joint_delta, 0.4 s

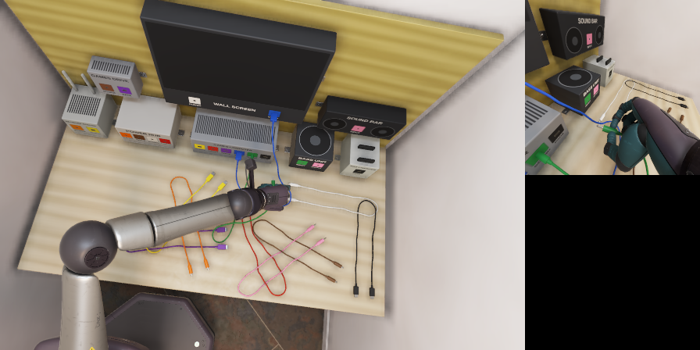R joints 0 57 -50 82 57 18 27, 634 -372 125, 46 4 -89, 8 -100 0, 0, tips 18 35 106, 20 55 108, 7 45 63, -10 43 55, -22 42 51. Torso joints 620. Base. Camera 310 -265 1158, 33 -6 -94, 12 -99 11

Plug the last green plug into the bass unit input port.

R612645470286485570599500t502517489i503483488m500500500r500500499l501499500 B500500500
